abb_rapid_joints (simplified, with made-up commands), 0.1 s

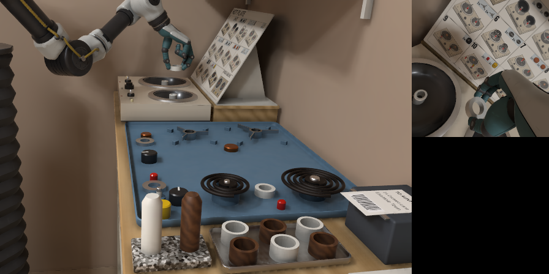R joints 36 8 85 -17 -91 35, 577 -353 140, 1 0 -100, 73 -68 1, 32, tips 15 22 124, 23 69 125, 6 69 126, -10 43 55, -22 42 51. Torso joints 423. Base. Camera -630 -1069 369, 85 42 -32, 46 -89 6
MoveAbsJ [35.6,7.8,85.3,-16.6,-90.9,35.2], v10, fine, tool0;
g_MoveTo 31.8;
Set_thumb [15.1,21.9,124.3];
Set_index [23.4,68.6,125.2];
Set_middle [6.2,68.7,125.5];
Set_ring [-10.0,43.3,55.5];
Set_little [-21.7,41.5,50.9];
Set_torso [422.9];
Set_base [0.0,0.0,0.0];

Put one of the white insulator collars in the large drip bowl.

MoveAbsJ [37.4,4.8,81.5,-18.1,-88.0,33.7], v200, fine, tool0;
g_MoveTo 16.9;
Set_thumb [16.0,37.3,120.7];
Set_index [22.7,62.5,123.9];
Set_middle [6.0,61.0,122.4];
Set_ring [-10.3,42.8,55.6];
Set_little [-21.1,40.9,51.4];
Set_base [-0.1,0.2,0.0];
